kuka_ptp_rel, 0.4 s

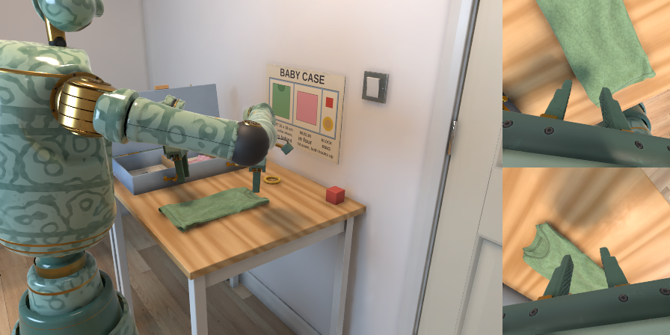R joints 81 38 -82 93 -130 93 62, 531 -166 115, 6 15 -99, -59 -79 -16, 41. L joints 66 22 -75 115 100 -119 84, 390 26 111, 6 -12 -99, -67 -74 5, 42. Torso joints 299. Base. Camera -121 -1056 592, 54 76 -36, 81 -58 0

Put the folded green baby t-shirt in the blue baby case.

R: PTP_REL {A1 -2.89, A2 3.02, A3 2.92, A4 5.10, A5 -0.36, A6 2.27, A7 14.90}
R: GRIP(43.6)
L: PTP_REL {A1 -1.93, A2 4.81, A3 5.77, A4 -3.12, A5 2.20, A6 2.18, A7 -22.47}
L: GRIP(44.7)
